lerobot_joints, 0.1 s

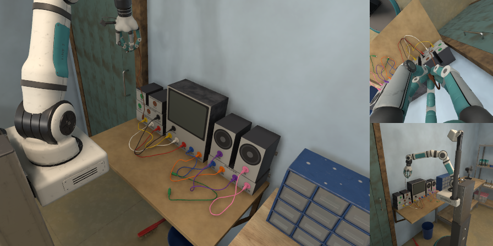R joints -33 20 82 0 69 34, 567 333 511, 15 9 -98, 99 -1 15, 15, tips 0 -16 143, 9 -4 146, 8 11 145, -11 13 145, -13 -5 146. Torso joints 894. Base. Camera -96 -623 853, 63 55 -55, 69 -72 7
{"j1.pos": -33.3, "j2.pos": 19.6, "j3.pos": 81.6, "j4.pos": -0.3, "j5.pos": 68.6, "j6.pos": 33.6, "grip.pos": 9, "thumb_x.pos": 0.0, "thumb_y.pos": -15.9, "thumb_z.pos": 142.8, "index_x.pos": 9.0, "index_y.pos": -3.6, "index_z.pos": 145.8, "middle_x.pos": 8.0, "middle_y.pos": 11.1, "middle_z.pos": 144.7, "ring_x.pos": -10.8, "ring_y.pos": 13.0, "ring_z.pos": 144.7, "little_x.pos": -12.9, "little_y.pos": -4.9, "little_z.pos": 146.2, "t1.pos": 893.5, "forward.pos": 0.0, "left.pos": 0.0, "turn_left.pos": 0.0}

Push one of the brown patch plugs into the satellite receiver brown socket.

{"j1.pos": -33.3, "j2.pos": 19.6, "j3.pos": 81.6, "j4.pos": -0.3, "j5.pos": 68.6, "j6.pos": 33.7, "grip.pos": 0, "thumb_x.pos": 0.0, "thumb_y.pos": -0.9, "thumb_z.pos": 132.9, "index_x.pos": -17.0, "index_y.pos": 0.4, "index_z.pos": 125.8, "middle_x.pos": -12.0, "middle_y.pos": -1.9, "middle_z.pos": 129.7, "ring_x.pos": 8.1, "ring_y.pos": -5.1, "ring_z.pos": 127.7, "little_x.pos": 17.1, "little_y.pos": 3.1, "little_z.pos": 123.2, "t1.pos": 893.6, "forward.pos": 0.1, "left.pos": 0.1, "turn_left.pos": 0.0}
